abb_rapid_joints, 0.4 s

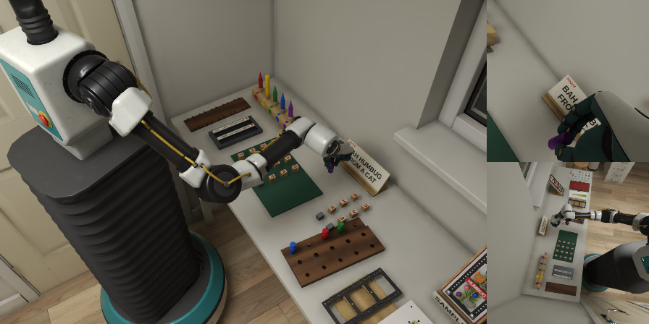R joints 10 42 80 45 -56 -7, 481 -510 884, 0 0 -100, 100 -1 0, 10, tips 16 33 124, 24 59 125, 6 57 126, -10 42 56, -22 41 51. Torso joints 439. Base. Camera -318 -895 1850, 48 47 -74, 64 -76 -7
MoveAbsJ [10.3,41.9,79.8,45.3,-55.6,-7.4], vmax, fine, tool0;
g_MoveTo 9.5;
Set_thumb [15.5,33.4,124.4];
Set_index [23.6,58.6,125.0];
Set_middle [6.0,57.2,125.6];
Set_ring [-10.0,42.1,56.1];
Set_little [-21.6,41.5,51.1];
Set_torso [439.5];
Set_base [0.0,0.0,0.0];

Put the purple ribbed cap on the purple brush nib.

MoveAbsJ [22.5,30.5,79.8,42.6,-69.2,-22.8], vmax, fine, tool0;
g_MoveTo 0.0;
Set_thumb [16.4,44.6,121.6];
Set_index [22.8,54.3,123.2];
Set_middle [5.8,51.4,123.4];
Set_ring [-10.1,42.2,56.1];
Set_little [-21.1,41.0,51.5];
Set_base [0.0,-0.1,0.0];
